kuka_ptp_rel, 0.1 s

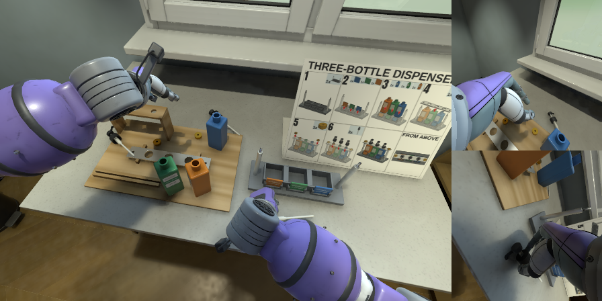R joints 32 22 -58 120 -17 -106 32, 328 -107 24, -11 -51 -85, 97 15 -21, 19, tips 15 24 124, 15 70 125, 6 44 63, -10 42 57. L joints 68 50 -52 125 20 -83 118, 546 158 243, 45 -45 -78, -70 -71 0, 7, tips 15 -31 124, 16 -63 126, 6 -44 74, -10 -40 66. Torso joints 457. Base. Head 3 54. Camera 148 4 573, 58 3 -81, 5 -100 0

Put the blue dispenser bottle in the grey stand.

R: PTP_REL {A1 0.44, A2 -0.32, A3 0.08, A4 1.08, A5 -0.07, A6 -1.61, A7 -0.78}
R: GRIP(30.2)
R: SET_thumb({thumb_x 0.0, thumb_y -1.8, thumb_z 0.0})
R: SET_index({index_x 0.0, index_y 1.4, index_z 0.0})
R: SET_middle({middle_x 0.0, middle_y -0.5, middle_z 2.0})
R: SET_ring({ring_x 0.0, ring_y -1.0, ring_z 2.7})
L: GRIP(6.8)
